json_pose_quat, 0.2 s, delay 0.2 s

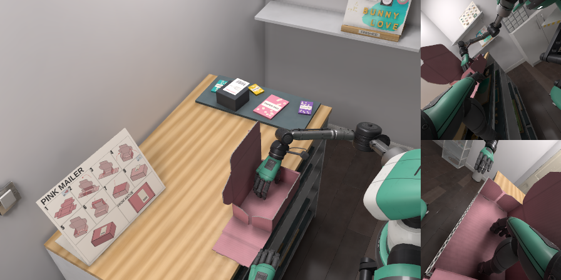R 539 -220 877, 2 0 -100, 34 94 1, 78, tips 15 0 125, 21 94 125, 4 94 125, -13 94 121, -27 92 108. L 452 139 852, -1 -38 -93, 4 93 -38, 96, tips 15 36 106, 21 -130 106, 4 -130 108, -13 -131 105, -31 -125 83. Base. Camera 297 831 2173, 30 -66 -69, -94 -33 -8
{"right": {"position": [0.539, -0.220, 0.877], "rotation": [0.011, 0.172, 0.985, 0.001], "gripper": 0.078, "thumb": [0.015, 0.000, 0.125], "index": [0.021, 0.094, 0.125], "middle": [0.004, 0.094, 0.125], "ring": [-0.013, 0.094, 0.121], "little": [-0.027, 0.092, 0.108]}, "left": {"position": [0.452, 0.139, 0.852], "rotation": [0.000, 0.020, 0.981, -0.192], "gripper": 0.096, "thumb": [0.015, 0.036, 0.106], "index": [0.021, -0.130, 0.106], "middle": [0.004, -0.130, 0.108], "ring": [-0.013, -0.131, 0.105], "little": [-0.031, -0.125, 0.083]}, "base": [0.000, 0.000, 0.000]}

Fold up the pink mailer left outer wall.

{"right": {"position": [0.538, -0.222, 0.856], "rotation": [0.001, 0.171, 0.985, -0.007], "gripper": 0.077, "thumb": [0.016, 0.004, 0.125], "index": [0.021, 0.093, 0.125], "middle": [0.004, 0.096, 0.127], "ring": [-0.013, 0.093, 0.121], "little": [-0.027, 0.095, 0.107]}, "left": {"position": [0.445, 0.118, 0.772], "rotation": [0.007, -0.015, 0.967, -0.253], "index": [0.021, -0.130, 0.107], "middle": [0.004, -0.130, 0.109], "ring": [-0.013, -0.130, 0.105]}}
